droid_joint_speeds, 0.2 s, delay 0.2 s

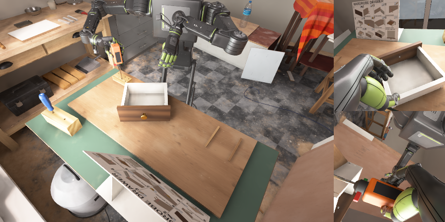R joints 127 105 -141 112 -18 68 5, 343 -280 1039, 70 68 -23, -68 73 9, 36, tips 11 21 124, 24 71 125, 7 72 125, -10 43 56, -22 42 51. L joints 87 24 -80 135 50 -101 127, 379 -15 1058, 11 -40 -91, -97 -25 -1, 36, tips 15 -21 124, 21 -73 126, 4 -72 125, -12 -73 122, -28 -75 109. Torso joints 442. Base. Camera 1182 199 1594, -65 -14 -74, -23 97 1

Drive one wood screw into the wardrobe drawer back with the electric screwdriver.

[0.00, -0.01, -0.04, -0.02, 0.01, 0.00, -0.05, 0.79, 0.000, 0.000, 0.000, 0.000, 0.000, 0.000, 0.000, 0.000, 0.000, 0.000, 0.000, 0.000, 0.000, 0.000, 0.000, 0.00, 0.00, 0.00, 0.00, 0.00, 0.00, 0.00, 0.62, 0.000, 0.000, 0.000, 0.000, 0.000, 0.000, 0.000, 0.000, 0.000, 0.000, 0.000, 0.000, 0.000, 0.000, 0.000, 0.000, 0.000, 0.000, 0.00]
